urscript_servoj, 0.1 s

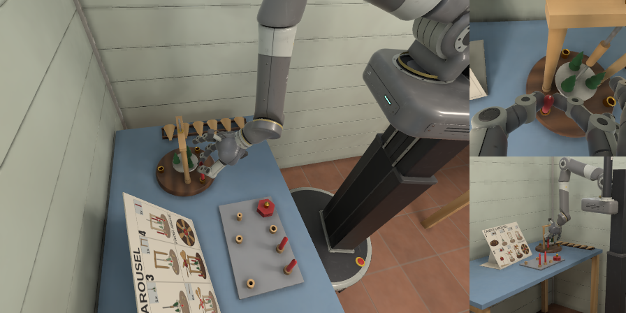R joints -5 66 3 119 23 -57 98, 627 63 126, 70 2 -72, 7 -100 4, 6, tips 0 -15 175, 30 95 176, 0 14 177, -30 95 176. Torso joints 970. Base. Camera 548 573 774, -4 -65 -76, -100 -1 6
servoj([-0.0893, 1.1472, 0.0602, 2.0733, 0.4010, -0.9993, 1.7172])
rq_move(245)
set_thumb([0.000, -0.015, 0.175])
set_index([0.030, 0.095, 0.176])
set_middle([0.000, 0.014, 0.177])
set_ring([-0.030, 0.095, 0.176])
set_torso([0.970])
set_base([0.000, 0.000, 0.0000])

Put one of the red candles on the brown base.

servoj([-0.1020, 1.1656, 0.0507, 2.0604, 0.4032, -1.0044, 1.7300])
rq_move(255)
set_thumb([0.000, 0.006, 0.164])
set_middle([0.000, -0.021, 0.158])
